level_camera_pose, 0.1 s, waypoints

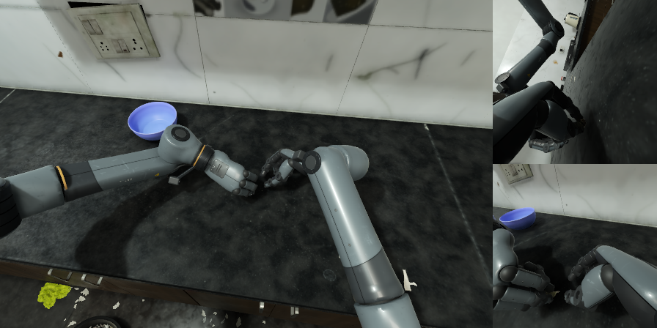R 52 553 370, -63 76 -18, -7 17 98, 7, tips 17 30 124, 25 63 125, 6 44 75, -13 40 67. L 4 562 346, 60 77 22, -63 29 72, 0, tips 17 -37 124, 24 -53 125, 6 -44 69, -13 -41 61. Camera 584, -1 80 60, 100 1 0
R513638342437576482493517598007t500500500i500500500m500500500r500500500 L501641336560577522437529572000t500500500i500500500m500500500r500500500

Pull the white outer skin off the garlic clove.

R512639342437576481492517598002t500503499i500496500 L501641336560577521437529572000t502497499i500504499
